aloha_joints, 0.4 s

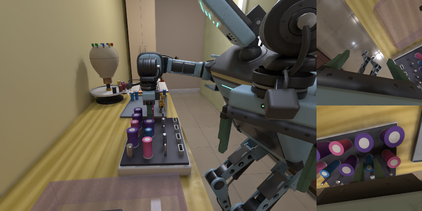R joints 131 32 -88 103 -82 95 -96, 498 -119 110, 0 0 -100, -21 -98 0, 24. L joints 19 126 31 119 126 -84 69, 403 331 220, 0 0 -100, 47 -88 0, 110. Torso joints 311. Base. Camera 619 498 414, -23 -90 -38, -97 26 -2
[0.337, 2.192, 0.541, 2.068, 2.203, -1.474, 1.208, 1.00, 2.292, 0.552, -1.529, 1.801, -1.430, 1.652, -1.670, 0.22, 0.311, 0.000, 0.000, 0.000]

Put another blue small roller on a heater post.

[0.334, 2.195, 0.542, 2.064, 2.204, -1.474, 1.206, 1.00, 2.273, 0.554, -1.538, 1.805, -1.450, 1.638, -1.670, 0.18, 0.311, 0.000, 0.000, 0.000]
